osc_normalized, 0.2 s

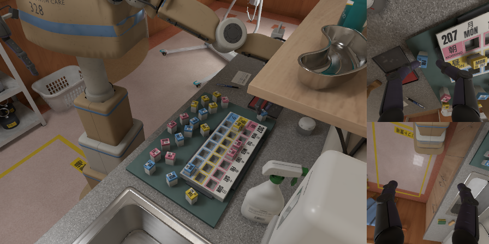R 283 -12 1274, 0 0 -100, 0 100 0, 126, tips 0 -74 146, 0 74 147. L -137 720 994, 0 0 -100, 83 -56 0, 33, tips 0 25 146, 0 -25 147. Base. Camera 671 660 1640, -67 -25 -70, -35 94 1

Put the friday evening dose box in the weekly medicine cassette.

[0.002, -0.002, -0.001, 0.000, 0.000, 0.000, -1.00, 0.000, 0.000, 0.000, 0.000, 0.000, 0.000, -0.060, 0.012, -0.021, -0.009, 0.001, -0.152, 0.48, 0.000, 0.000, 0.000, 0.000, 0.000, 0.000, 0.000, 0.000, 0.000]
